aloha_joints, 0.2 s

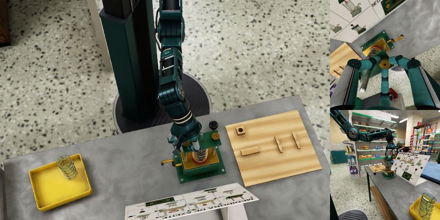R joints 65 28 75 26 -73 139, 331 -440 224, -1 1 -100, -91 42 1, 22, tips 0 -19 151, 16 9 151, -17 10 152. Torso joints 841. Base. Camera 599 -1050 1668, -23 42 -88, 90 42 -4
[1.141, 0.485, 1.316, 0.446, -1.272, 2.423, 0.15, 0.000, -0.019, 0.151, 0.016, 0.009, 0.151, -0.017, 0.010, 0.152, 0.841, 0.000, 0.000, 0.000]

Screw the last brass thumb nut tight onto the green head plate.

[1.084, 0.437, 1.399, 0.150, -1.154, 2.921, 0.05, 0.000, -0.012, 0.148, 0.006, 0.003, 0.146, -0.006, 0.004, 0.146, 0.841, 0.000, 0.000, 0.000]
